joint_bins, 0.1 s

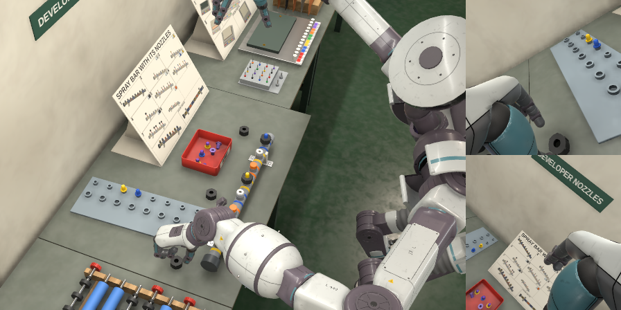R joints 147 47 -62 105 83 -108 54, 682 -194 501, 0 0 -100, 100 0 0, 119, tips 21 -14 152, 30 130 154, 6 130 155. L joints 141 64 -113 107 65 -51 49, 804 334 57, 1 0 -100, -100 8 -1, 29, tips 21 -24 153, 22 -92 155, 9 -55 93. Torso joints 268. Base. Camera 605 1161 1398, 4 -68 -73, -99 -10 4

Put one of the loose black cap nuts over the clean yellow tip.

128 128 128 128 128 128 128 255 128 128 128 128 128 128 128 128 128 125 128 128 128 125 129 131 63 128 128 128 128 128 128 128 128 128 128 128 128 128
